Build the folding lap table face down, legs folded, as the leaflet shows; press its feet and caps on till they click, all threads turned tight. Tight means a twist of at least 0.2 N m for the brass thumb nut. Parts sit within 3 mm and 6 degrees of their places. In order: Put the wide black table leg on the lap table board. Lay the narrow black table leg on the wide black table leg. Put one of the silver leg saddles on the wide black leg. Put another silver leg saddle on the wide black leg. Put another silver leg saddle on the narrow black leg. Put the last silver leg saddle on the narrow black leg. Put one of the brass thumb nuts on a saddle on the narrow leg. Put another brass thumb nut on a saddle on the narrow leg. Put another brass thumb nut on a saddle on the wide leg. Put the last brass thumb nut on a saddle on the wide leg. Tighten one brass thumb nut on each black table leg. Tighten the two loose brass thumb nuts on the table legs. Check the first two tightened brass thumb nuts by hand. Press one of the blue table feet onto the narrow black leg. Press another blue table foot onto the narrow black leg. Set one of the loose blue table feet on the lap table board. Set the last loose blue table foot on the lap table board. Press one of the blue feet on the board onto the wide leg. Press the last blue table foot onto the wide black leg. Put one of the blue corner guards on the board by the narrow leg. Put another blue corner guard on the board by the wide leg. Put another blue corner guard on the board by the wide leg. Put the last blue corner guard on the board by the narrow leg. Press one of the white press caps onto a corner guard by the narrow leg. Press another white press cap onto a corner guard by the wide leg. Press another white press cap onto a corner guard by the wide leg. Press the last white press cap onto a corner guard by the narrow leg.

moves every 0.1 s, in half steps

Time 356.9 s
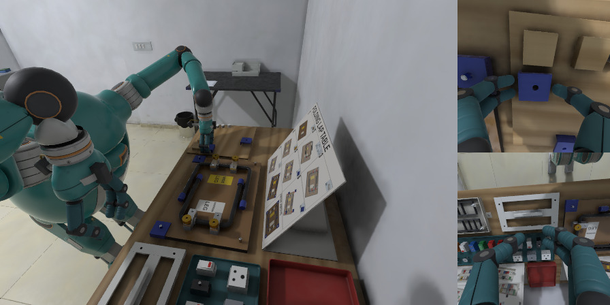C534 R442582318500600500522500598028t500477646i512522646m488522647e382555285 L472638466500600500521500598056t500537635i512463636m488464636e446551530

Lt500495495i500505495m500505495
hold
Li500505495m500504495
Li500504498m500503498
Li500504499m500503499
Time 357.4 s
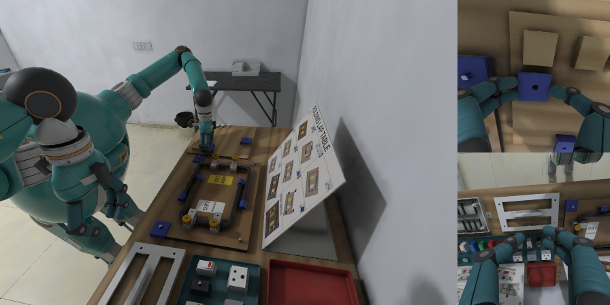C534 R442582318500600500522500598028t500477646i512522646m488522647e382555285 L472638466500600500521500598045t500532629i512470631m488470631e446551530

Lt500499500i500505500m500505500
Lt500498500i500505500m500505500
Lt500501501i500501500m500501500
Lt500498500i500501499m500501499
Li500501499m500501499
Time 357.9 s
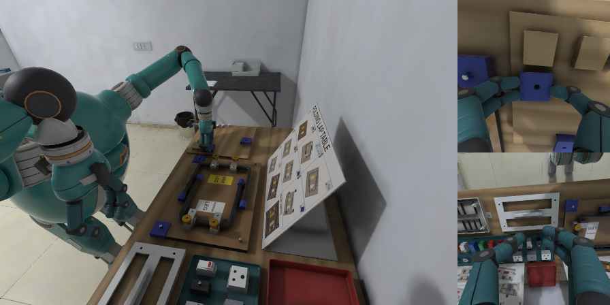C534 R442582318500600500522500598028t500477646i512522646m488522647e382555285 L472637466501600500521500598043t500532630i512473631m488473630e446551530

Lt500496498i500502499m500502499
hold
hold
Lt500495499i500504500m500504500
L500498500i500505499m500505499
L500480500t500494499
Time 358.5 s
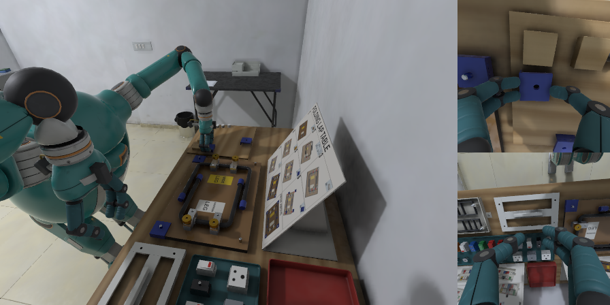C534 R442582318500600500522500598028t500477646i512522646m488522647e382555285 L472637466500600500521500598041t500532630i512473631m488473631e446551530

L500456500t500493498i500506499m500506499
L501438498499502502500
L503428497499508502500t500492497i500507498m500506498
L510430492500530500500
L519440487502554501500t500491496m500507497
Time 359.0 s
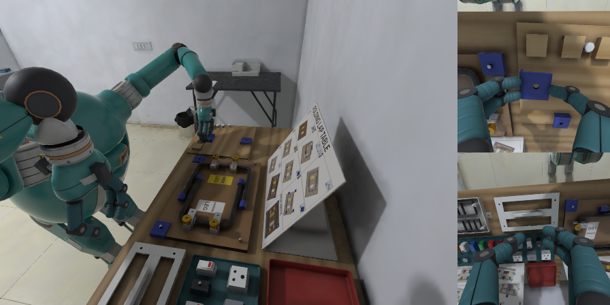C534 R442582318500600500522500598028t500477646i512522646m488522647e382555285 L474622465501600500530500595040t500531630i512474631m488474631e443548532

L526464481502572501500e514484478
L530488478500580500500e519488473
L531498479500584500500
L530500478500584500500
L530500478500586500500
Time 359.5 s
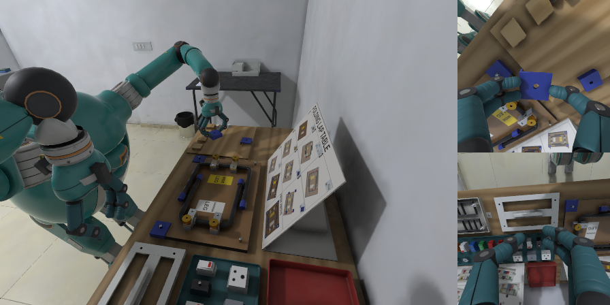C534 R442582318500600500522500598028t500477646i512522646m488522647e382555285 L481617459500600500586500550040t500531630i512474631m488474631e448546525

L531500479500584500500t500490496i500508497m500508497
L531500479500584500500e521498474
L530500478500584500500
L530500478501584498500
L531502479500584500500
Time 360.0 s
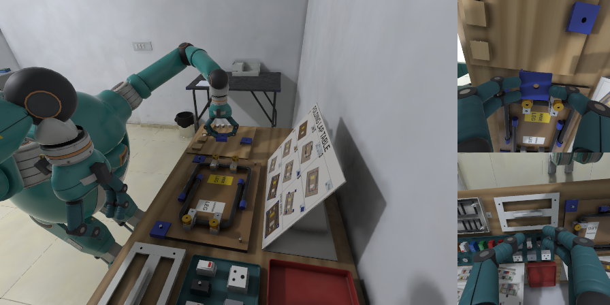C534 R442582318500600500522500598028t500477646i512522646m488522647e382555285 L490617454500600500597500475040t500531630i512474631m488474631e454547518

L531500479500584500500
L530500478498584499500e518506475
L530500478498586499500e519506473
L531500479500586500500e519508473
L531500479501584498500
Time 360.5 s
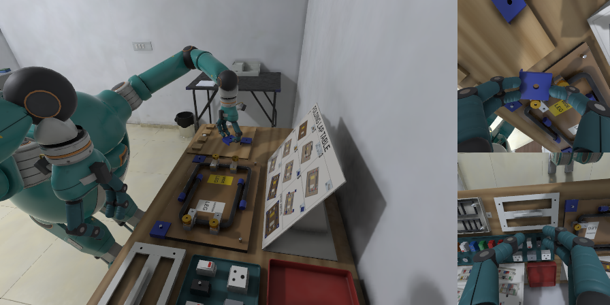C534 R442582318500600500522500598028t500477646i512522646m488522647e382555285 L498617448500600500550500413040t500531630i512474631m488474631e460550511

L530500478501584498500
L530500478500586500500
L530500478500584500500
L531500479498584499500e515508472
L531500481500584500500
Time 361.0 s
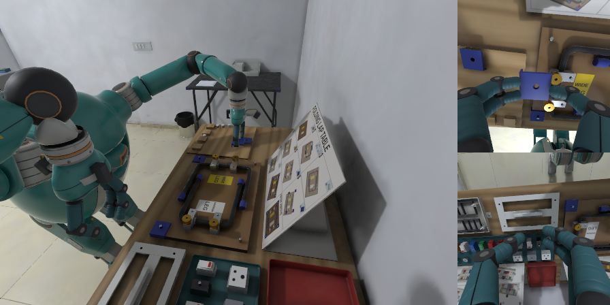C534 R442582318500600500522500598028t500477646i512522646m488522647e382555285 L506617442500600500474500403040t500531630i512474631m488474631e464553504

L530500478500584500500
L530500478500586500500
L531502479500586500500
L531500479498584499500
L530500478498584499500e510508467
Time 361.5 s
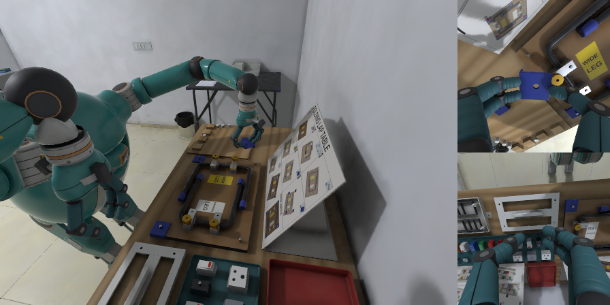C534 R442582318500600500522500598028t500477646i512522646m488522647e382555285 L515617436500600500413500450040t500531630i512474631m488474631e469558495

L529502480500586500500
L530514478501584498500
L529530480501578498500
L519548487500556500500
L511558494500532500500
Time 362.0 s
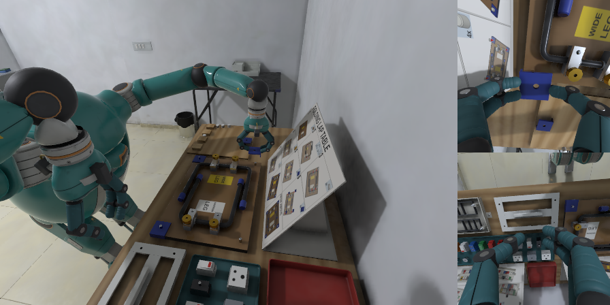C534 R442582318500600500522500598028t500477646i512522646m488522647e382555285 L522623431500600500402500518040t500531630i512474631m488474631e472563486

L505554498
L503540499
L500522500
hold
hold
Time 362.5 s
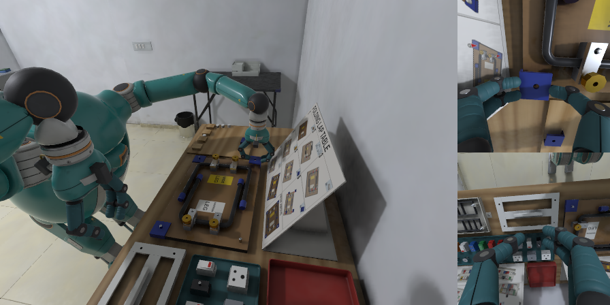C534 R442582318500600500522500598028t500477646i512522646m488522647e382555285 L523632431500600500403500523040t500531630i512474631m488474631e473568486

hold
L502506501
L505514502
L504518502
L502512501500498500500
L500506500
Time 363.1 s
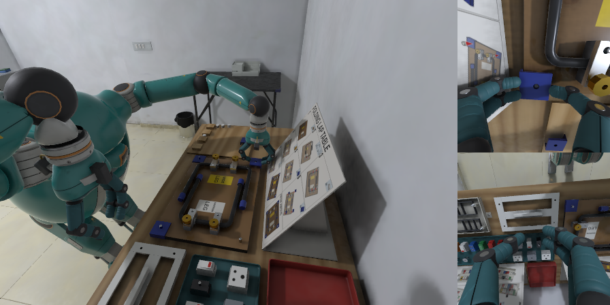C534 R442582318500600500522500598028t500477646i512522646m488522647e382555285 L523635431500600500403500522040t500531630i512474631m488474631e473569486

hold
hold
hold
L500506500
L500512500
L500516500
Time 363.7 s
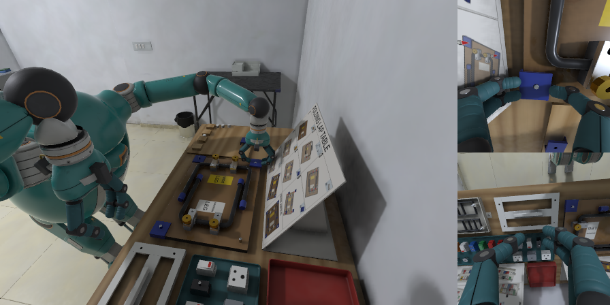C534 R442582318500600500522500598028t500477646i512522646m488522647e382555285 L523636431500600500402500522040t500531630i512474631m488474631e473570486

L501514498
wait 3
Lt500493497i500506498m500506498
L500500500t500497499i500502499m500502499
Lt500501500i500499500m500499500
Lt500502500i500498500m500498500
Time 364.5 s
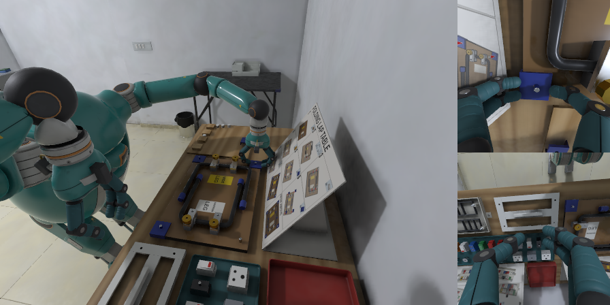C534 R442582318500600500522500598028t500477646i512522646m488522647e382555285 L523638431500600500402500522041t500531630i512474631m488474631e473571486

Lt500504500i500496500m500496500
Li500495500m500495500
L500496500t500501500
L500478500t500499500
L500458500
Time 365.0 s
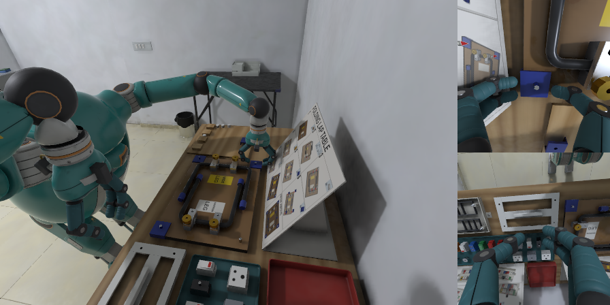C534 R442582318500600500522500598028t500477646i512522646m488522647e382555285 L523635431500600500402500522048t500534630i512469631m488469631e473570486

L498440499
Re500500500 L493432501e493460501
L479428503t500499500
L459432508
L434446514
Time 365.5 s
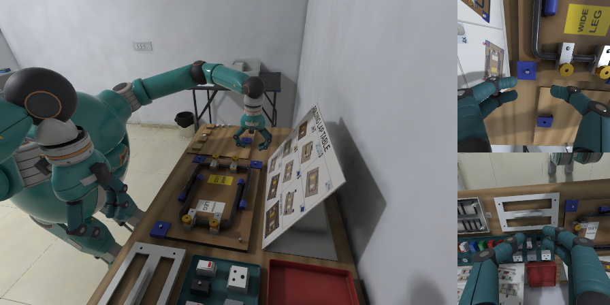C534 R442582318500600500522500598028t500477646i512522646m488522647e382555285 L517617432500600500402500522047t500533630i512469631m488469631e471560489

L415460518
L408472518
L411476517
L432484513
L456490509e486484522
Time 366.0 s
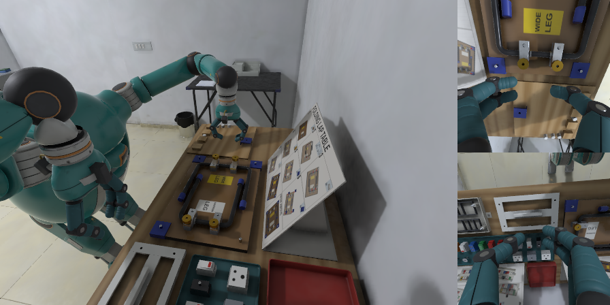C534 R442582318500600500522500598028t500477646i512522646m488522647e382555285 L496610437501600500402501522047t500533630i512469631m488469631e465554504

L479496503e493492510
Le499500502
hold
hold
B501500499
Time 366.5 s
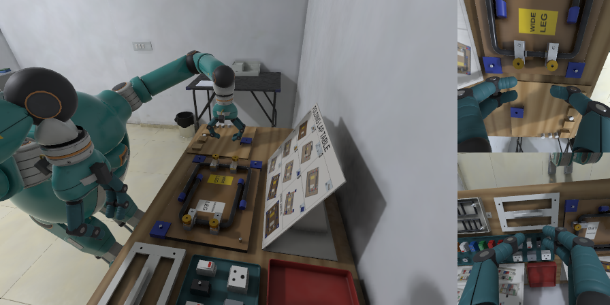C534 R442582318500600500522500598028t500477646i512522646m488522647e382555285 L494610437500600500402500522047t500533630i512469631m488469631e464553505

B507495494
B518486484
B528479474
B532475470
B530477473
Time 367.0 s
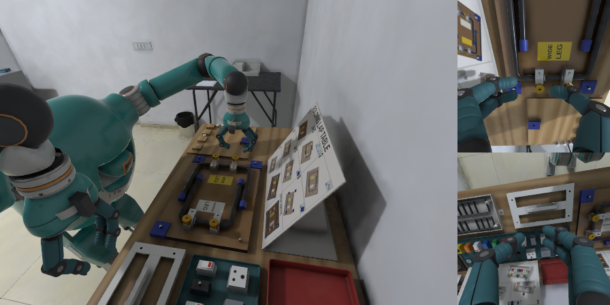C534 R444583300500600500529500596028t500477646i512522646m488522647e381555274 L505610415500600500404500529047t500533630i512469631m488469631e477553488

B521484481
hold
hold
hold
hold
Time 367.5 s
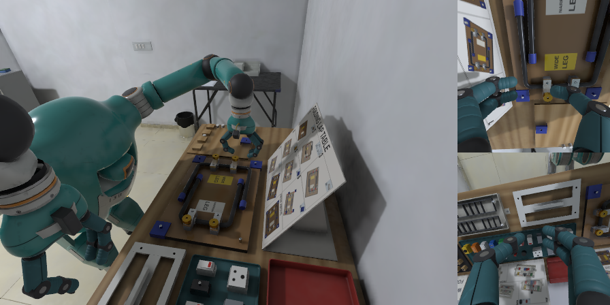C534 R443582296501600500532500595028t500477646i512522646m488522647e380555269 L507610409500600500405500531047t500533630i512469631m488469631e484553479

hold
hold
hold
L499496502500498500500t500501500i500498501m500498501
L501480507500490500500t500504504i500495505m500495505
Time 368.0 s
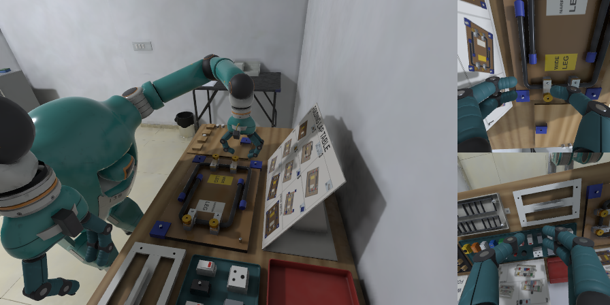C534 R443582295500600500532500595028t500477646i512522646m488522647e380555269 L507609409500600500405500530048t500533630i512468632m488468631e484553480

L501464516500478500500m500496505
L504472535500454500500
L506490553500430500500
L508506563500418500500
L508510565500416500500e475496550
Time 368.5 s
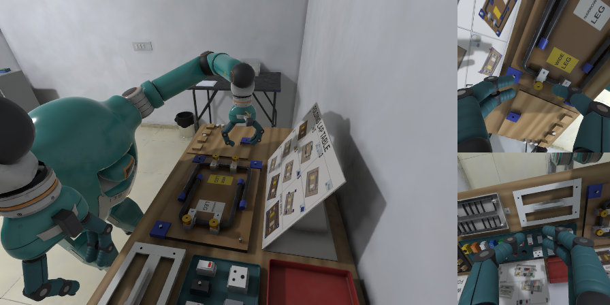C534 R443582295500600500532500595028t500477646i512522646m488522647e380555269 L509606421500600500403500475056t500537634i512463636m488464636e480551488

L506512564500416500500e473496549
L507512562500416500500t500501501e475500546
L508514563503416499500
L508514563502416501500
L507512562500416500500
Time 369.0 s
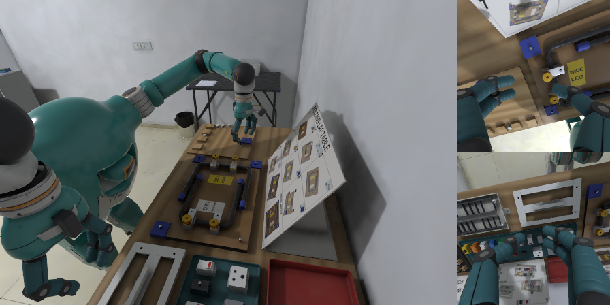C534 R443582295500600500532500595028t500477646i512522646m488522647e380555269 L511609438500600500449500414057t500537635i512463636m488464636e473552501

L506512564500416500500
L506514564500416500500
L508514563503416499500e471502535
L508512563503416499500e470500532
L507512562500416500500
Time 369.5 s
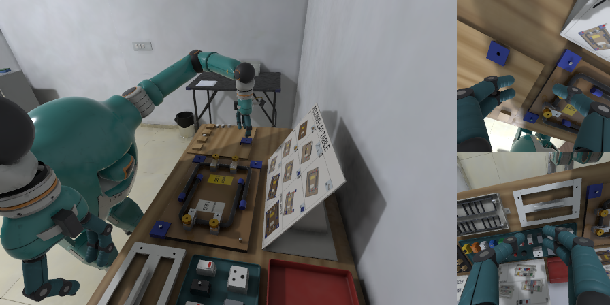C534 R443583295500600500532500595028t500477646i512522646m488522647e380555269 L513613455500600500525500403057t500537635i512463636m488464636e465553511

L506514564500416500500
L507512562500416500500
L507512562500416500500
L507514562502418501500
L507526558502422501500
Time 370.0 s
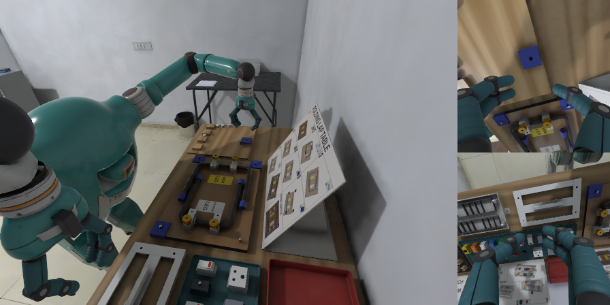C534 R443582295500600500532500595028t500477646i512522646m488522647e380555269 L515616472500600500586500449057t500537635i512463636m488464636e458556519

L505540551501432498500
L505542533501458498500
L502536514500482500500
L501522503
hold
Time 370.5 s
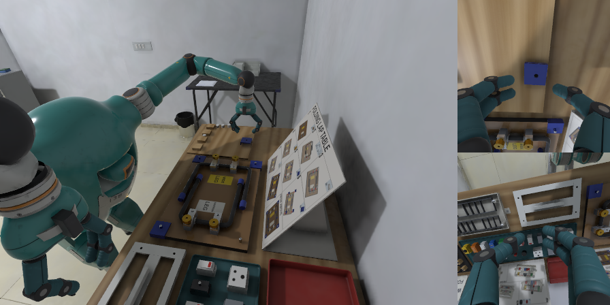C534 R443582295500600500532500595028t500477646i512522646m488522647e380555269 L516625477500600500596500474057t500537635i512463636m488464636e455559521

hold
hold
hold
L502516501
L504532502
L504544502
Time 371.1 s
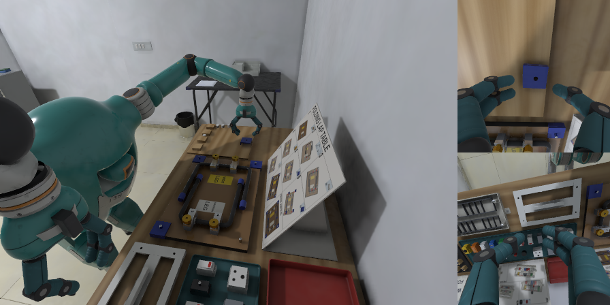C534 R443582295500600500532500595028t500477646i512522646m488522647e380555269 L516629478500600500596500473057t500537635i512463636m488464636e456559521

L504544502
L503538499
L503532499e507498494
L500518500
hold
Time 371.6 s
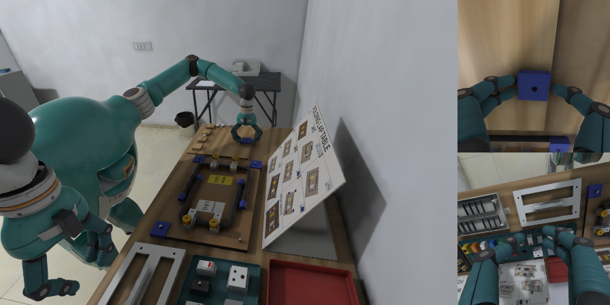C534 R443582295500600500532500595028t500477646i512522646m488522647e380555269 L516637478500600500596500473057t500537635i512463636m488464636e458560520

hold
hold
Lt500497498i500505495m500504495
Lt500494495m500505495
Lt500495495i500505496
Li500504498m500504498
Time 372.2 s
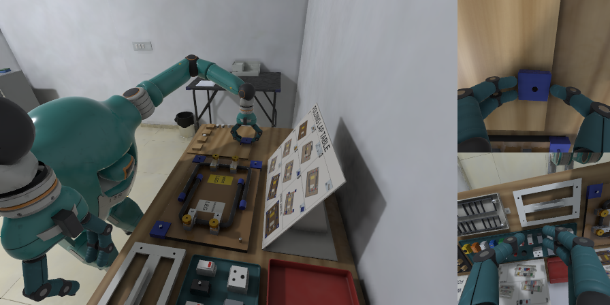C534 R443582295500600500532500595028t500477646i512522646m488522647e380555269 L516637478500600500596500473047t500532631i512468631m488469631e458560520

Li500504499m500504499
Lt500499500i500505500m500505500
Lt500498500i500505500m500505500
Lt500502501i500505500m500505500
Lt500499500i500501499m500501499
